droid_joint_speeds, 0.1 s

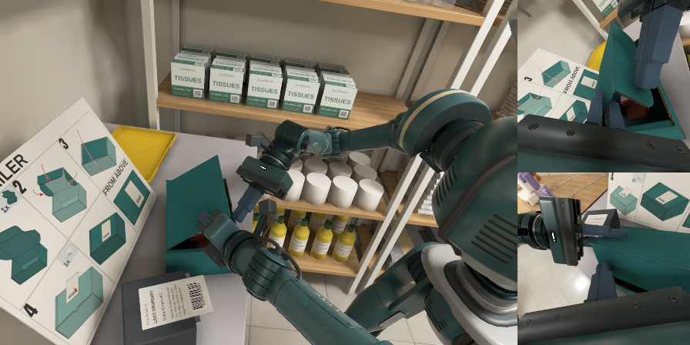R joints 26 48 -23 124 -119 62 11, 486 -153 133, 59 57 -57, 62 -77 -14, 0. L joints 88 15 -109 84 -37 -2 -109, 553 -146 131, 37 -88 -31, -60 3 -80, 6. Torso joints 414. Base. Camera 595 320 590, -22 -78 -58, -97 18 13

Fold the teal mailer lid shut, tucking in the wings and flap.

[0.00, 0.00, 0.00, 0.00, 0.00, 0.00, 0.00, 1.00, 0.00, 0.00, 0.00, 0.00, 0.00, 0.00, 0.00, 1.00, 0.000, 0.000, 0.000, 0.00]
